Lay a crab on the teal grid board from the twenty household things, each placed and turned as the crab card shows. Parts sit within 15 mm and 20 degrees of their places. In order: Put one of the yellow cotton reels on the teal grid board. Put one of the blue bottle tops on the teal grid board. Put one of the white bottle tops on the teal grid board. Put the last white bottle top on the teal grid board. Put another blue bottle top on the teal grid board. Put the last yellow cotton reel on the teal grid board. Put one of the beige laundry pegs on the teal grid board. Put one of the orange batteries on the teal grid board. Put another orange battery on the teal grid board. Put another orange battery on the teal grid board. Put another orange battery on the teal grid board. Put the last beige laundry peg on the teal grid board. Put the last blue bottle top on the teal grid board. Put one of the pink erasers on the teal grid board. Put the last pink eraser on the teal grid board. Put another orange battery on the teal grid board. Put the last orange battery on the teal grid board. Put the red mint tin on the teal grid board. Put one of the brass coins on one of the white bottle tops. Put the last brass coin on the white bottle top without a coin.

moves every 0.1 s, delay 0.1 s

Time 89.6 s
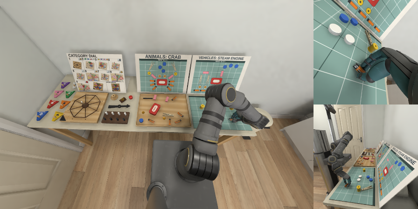C557 R639665328500600500537500593021t512521605i517554605m503555606e566578312

R484463508500495501500i501502500e479479495
R469464516500490501500e471477495
R457471522500486500500
R448483526500483500500
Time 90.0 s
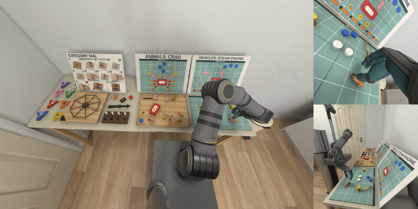C557 R632653332500600500530500595025t513521605i518558605m504558605e559571310

R444493528500482500500
R443498528500481501500
R442500529500481501500e469491494
R442500529500481501500e470493494
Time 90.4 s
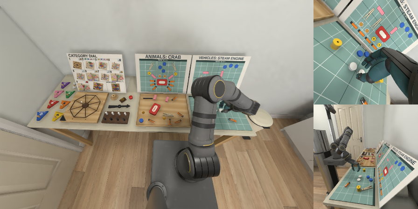C557 R612650341501600500509500600025t513521605i518558605m504558605e547564308

R442500529500482500500e471494493
R442500529500482500500e474495492
R442500529500481501500e476496492
R443500529500481501500e478498493
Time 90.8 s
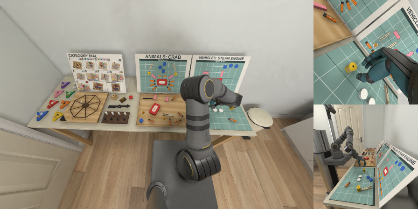C557 R592650352501600500486500599025t513521605i518558605m504558605e537562305

R443500529500481501500
R442500529500482500500
R442499529500482500500
R442500529500481500500
